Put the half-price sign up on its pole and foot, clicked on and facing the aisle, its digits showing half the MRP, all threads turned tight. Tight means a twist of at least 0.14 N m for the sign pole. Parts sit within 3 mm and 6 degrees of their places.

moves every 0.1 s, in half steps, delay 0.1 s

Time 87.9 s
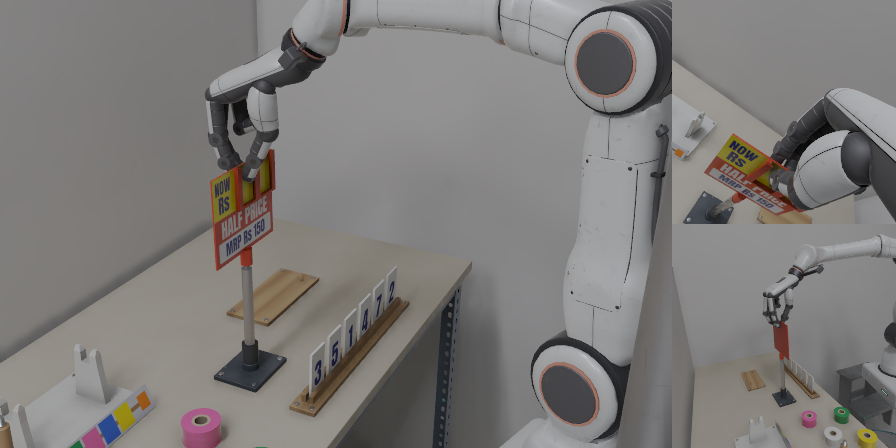C525 R465608535493600503410493543000t521556676i532574678m508573677r486561579l469560572e570547448

R503506500
R503514500
R503518500
R503518500
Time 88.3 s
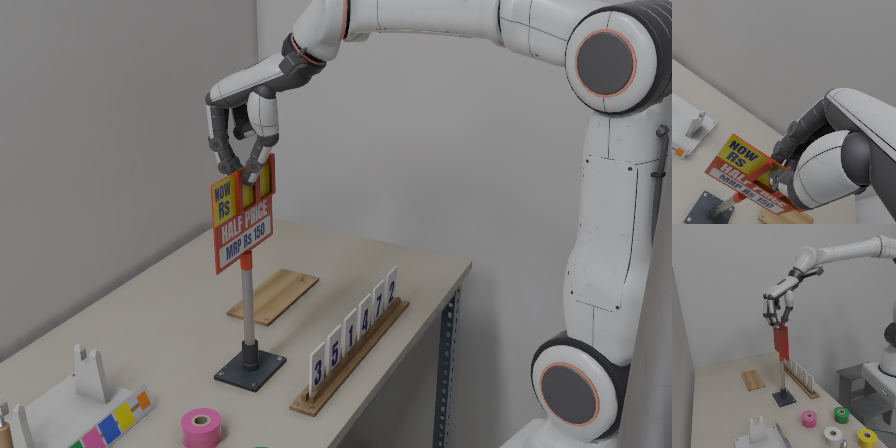C525 R465610535493600503410493543000t521556676i532574678m508573677r486561579l469560572e570547448

R503526500
R501530499
R500530500t504528489
R501530501
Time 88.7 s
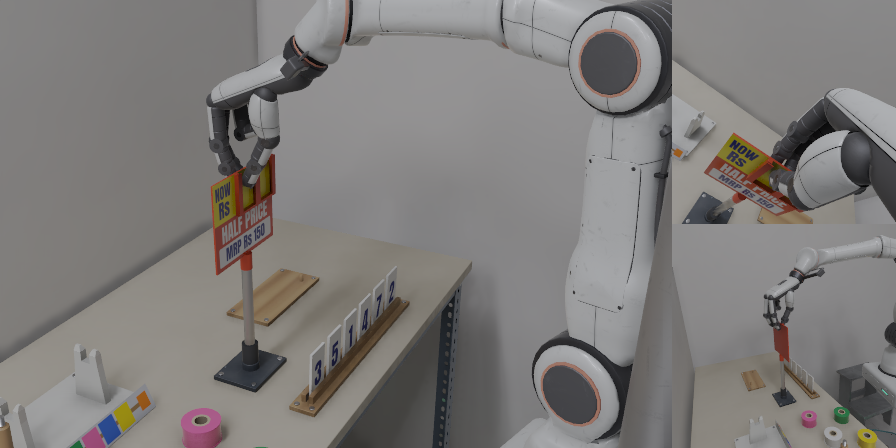C525 R465610535492600504410491543000t521556675i532574678m508573677r486561579l469560572e571547447

hold
hold
R500512500
R500496500
R501494501
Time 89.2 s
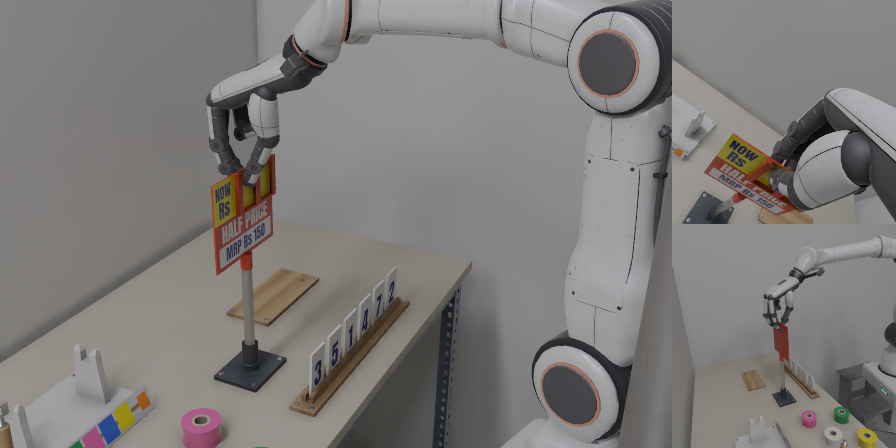C525 R465610535493600503410492543000t521555676i532574678m508573677r486561579l469560572e571547447

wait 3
R501498499t502514495i499493497m500493496
Rt500500499i500499500m500499500
Rt500499500i500501500m500501500
R503496500
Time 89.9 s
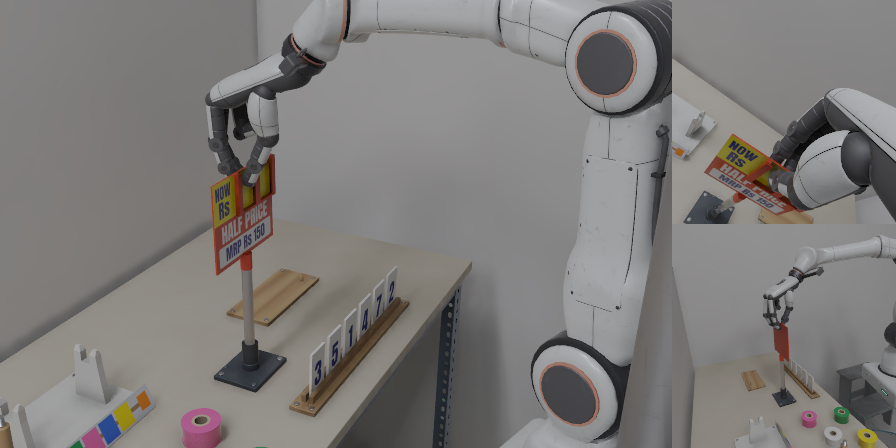C525 R465610535493600503410493543000t521554676i533574678m508574677r486561579l469560572e570547448

R503474500t500501500i500501500m500501500
R506446502t500500499i500502500m500501500
R519422509t500493500i500509500m500510500r500499502l500499502
R535414521t500490500i500511500m500512500r500495505l501497507
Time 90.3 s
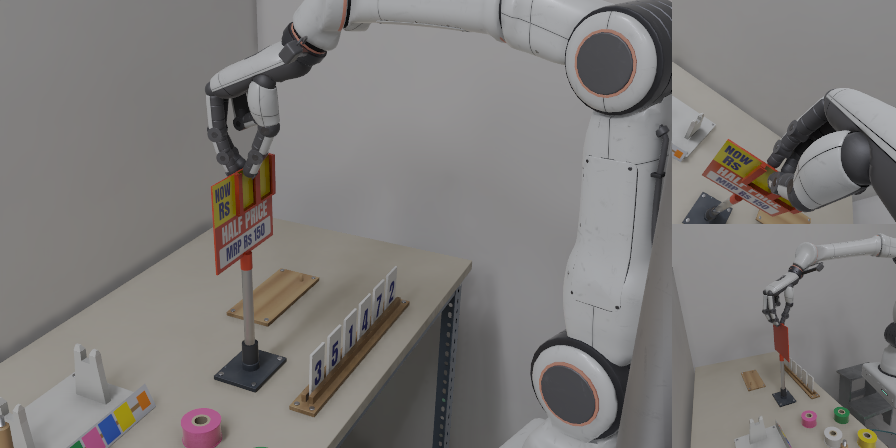C525 R465604535493600503410493543002t521553676i533576678m508575678r486561579l469560572e570547448

R554442532500502500500t500494501i501509500r500499507l501498505
R569482540m501504500r500499505l502497505
R572528542497502500500l501498504
R568562541499504501500r500500503l501498504
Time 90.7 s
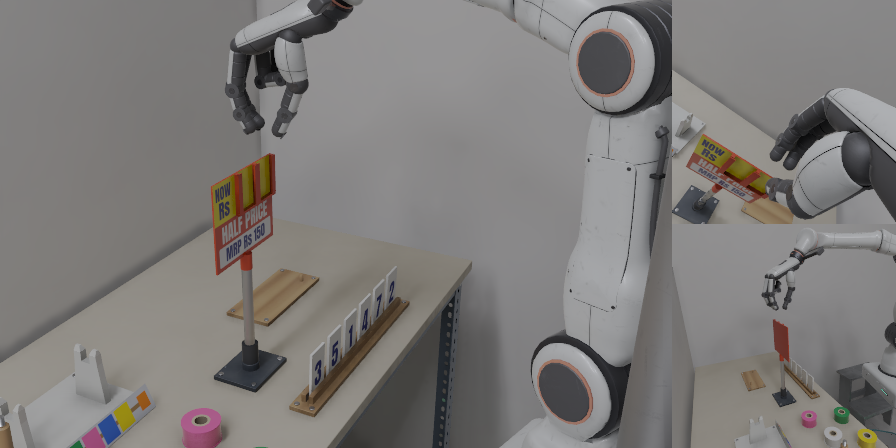C525 R476592542493600503410492543021t521545676i533587678m508587678r486559586l469556579e571547447

R563582537r500500503
R560586532501502499500r500500503l500500502
R556586531r499500503l500501502
R553586531501502499500r499500503
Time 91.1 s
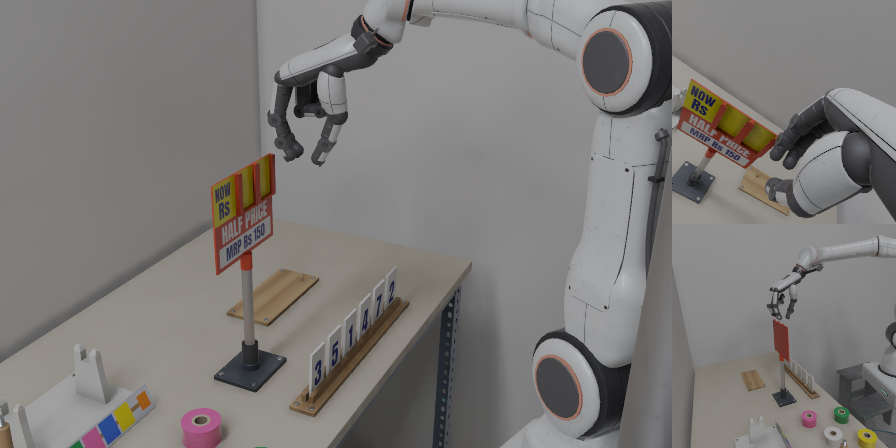C525 R489608550492600503411491545021t521545677i534588678m509588678r486558590l470554583e573547446

R551588530
R551588527r500499502
R551586527501502499500
R551588530
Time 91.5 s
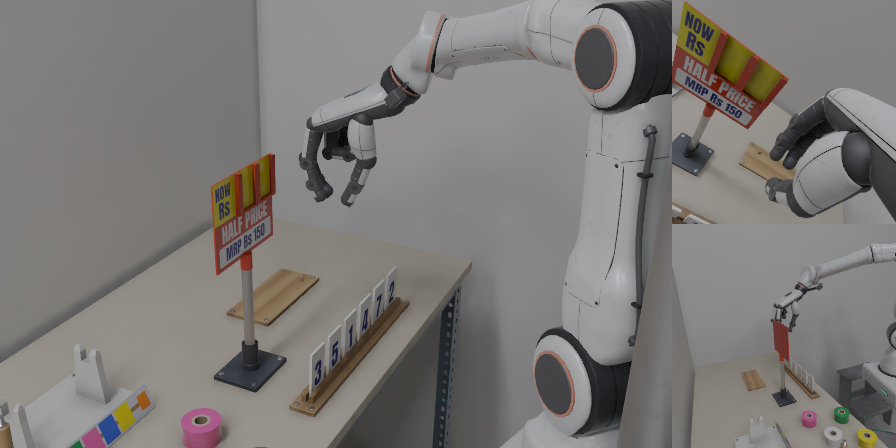C525 R501628557492600503411492546021t521545677i534588678m509588678r485558593l469555584e572547449

R551590530500502500500
R550588528500504500500
R548588527
R544580526503502500500
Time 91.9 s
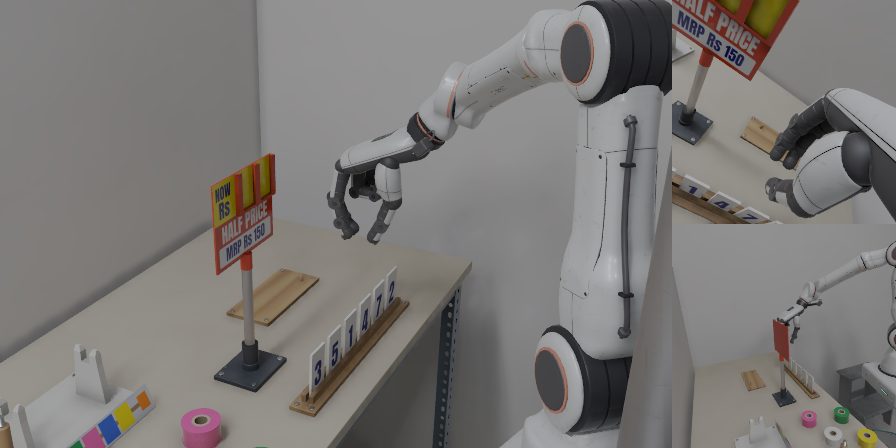C525 R512648564492600503412492547021t521545677i534588678m509588678r486557594l470555584e570548458

R534570516
R516548506
R506524500
R501506499
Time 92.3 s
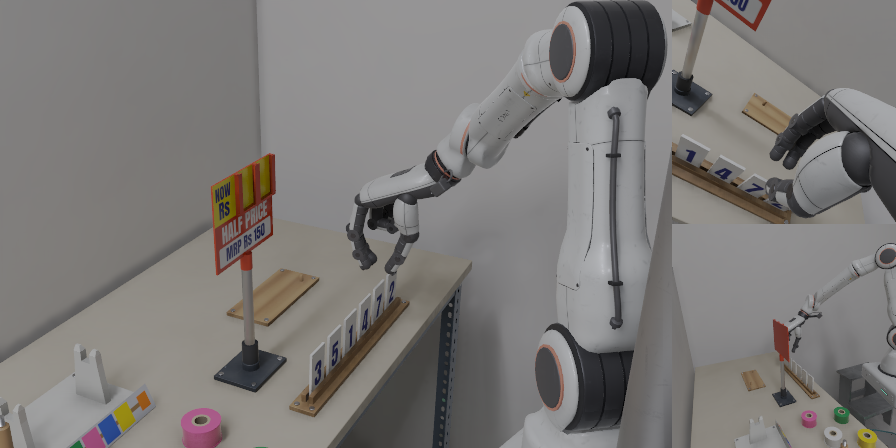C525 R519663568492600504413491548021t521545677i534588678m509588678r486557594l470555584e570550467

hold
hold
hold
hold
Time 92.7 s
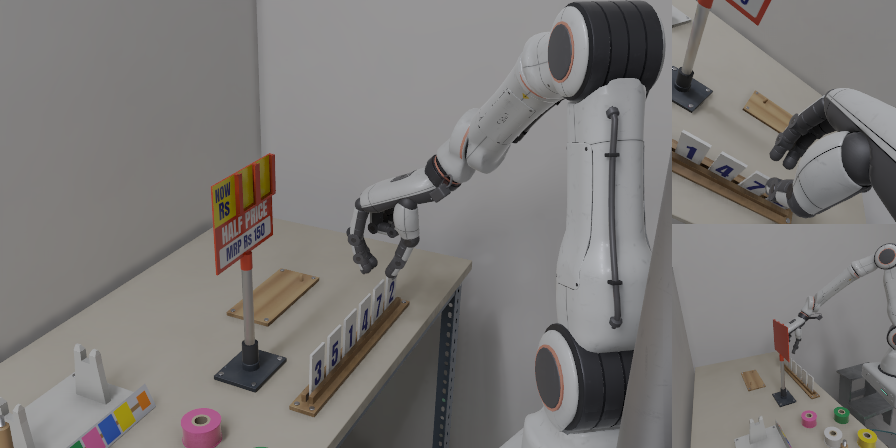C525 R519664568492600504413491548021t521545677i534588678m509588678r486557594l470555584e570550467

R499498499
hold
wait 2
R500520500t500501500
R500542500t501506498i500498499m500498499r500500498l501500499
